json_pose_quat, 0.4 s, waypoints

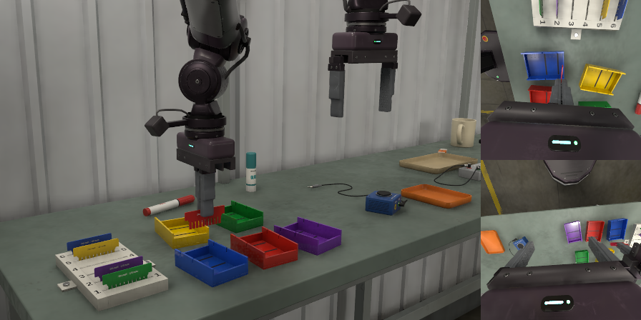R 495 -130 1100, 0 0 -100, 0 100 0, 110. L 608 112 939, 0 1 -100, 100 -5 0, 0. Camera -69 539 1198, 79 -58 -22, -59 -81 0
{"right": {"position": [0.495, -0.130, 1.100], "rotation": [0.001, 0.000, -1.000, 0.001], "gripper": 0.110}, "left": {"position": [0.608, 0.112, 0.939], "rotation": [0.002, -0.724, -0.690, -0.002], "gripper": 0.000}}

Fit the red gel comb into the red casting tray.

{"left": {"position": [0.598, 0.032, 0.929], "rotation": [0.002, -0.728, -0.686, -0.002]}}
